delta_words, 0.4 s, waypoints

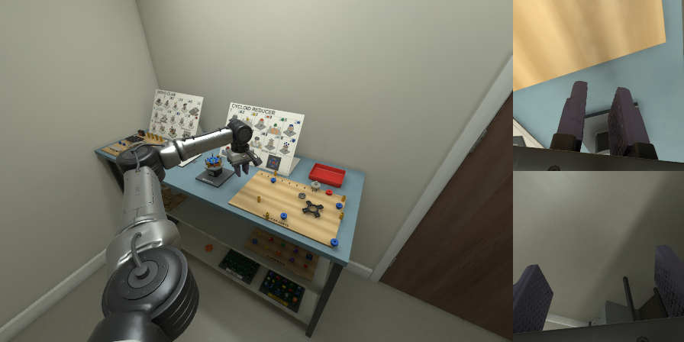R 261 286 -490, 0 100 0, 10 0 -99, 94. L -61 462 659, 0 100 1, -87 0 -50, 23. Base. Head 84 35. Camera 579, 0 57 82, 100 0 0

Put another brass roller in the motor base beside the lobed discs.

R right 0 L right 65 down 32 near 61 tipnear 1 cw 20 B500500500
